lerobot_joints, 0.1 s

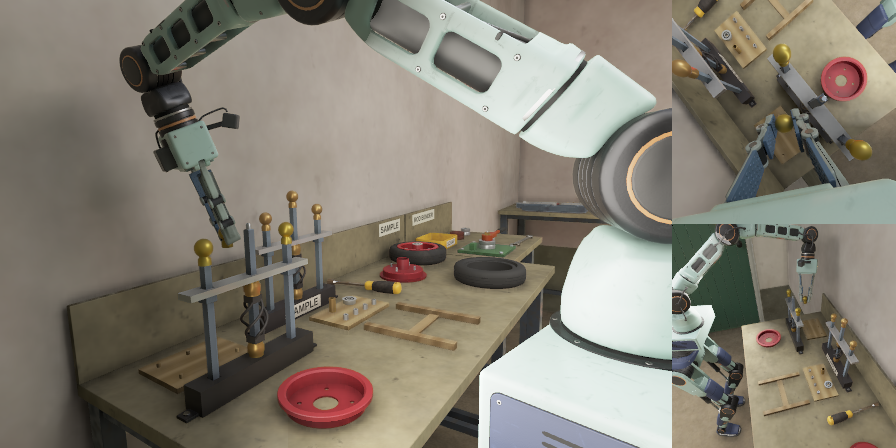R joints -31 49 -28 57 2 85 112, 613 101 252, -7 -34 -94, -98 21 0, 25. Torso joints 391. Base. Camera -63 459 369, 73 -67 -15, -68 -74 -3
{"j1.pos": -31.1, "j2.pos": 49.4, "j3.pos": -27.8, "j4.pos": 57.1, "j5.pos": 2.2, "j6.pos": 85.2, "j7.pos": 112.5, "grip.pos": 18, "t1.pos": 391.1, "forward.pos": 0.0, "left.pos": 0.0, "turn_left.pos": 0.0}

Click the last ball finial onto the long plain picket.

{"j1.pos": -32.8, "j2.pos": 44.0, "j3.pos": -28.1, "j4.pos": 58.8, "j5.pos": 0.2, "j6.pos": 88.3, "j7.pos": 109.5, "grip.pos": 0, "t1.pos": 391.1, "forward.pos": 0.1, "left.pos": 0.0, "turn_left.pos": 0.0}
